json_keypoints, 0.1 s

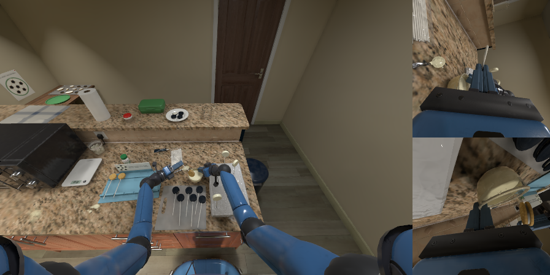R 641 28 972, 47 62 -63, -66 72 22, 6. L 636 151 1048, 68 -72 -12, -22 -36 91, 3. Base. Camera 113 -2 1775, 72 -1 -69, -2 -100 0
{"right": {"points": [584.6, -46.5, 1047.6, 649.0, 18.8, 969.2, 632.0, 37.1, 974.7]}, "left": {"points": [554.2, 237.3, 1062.4, 633.5, 146.6, 1059.0, 638.6, 154.9, 1037.7]}, "base": [0.0, 0.0, 0.000]}

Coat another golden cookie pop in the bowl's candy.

{"right": {"points": [584.7, -46.5, 1048.3, 647.2, 21.0, 970.5, 634.0, 35.3, 974.9]}, "left": {"points": [553.8, 237.3, 1062.8, 632.8, 146.1, 1060.5, 638.6, 155.3, 1036.9]}, "base": [-0.1, 0.1, 0.000]}
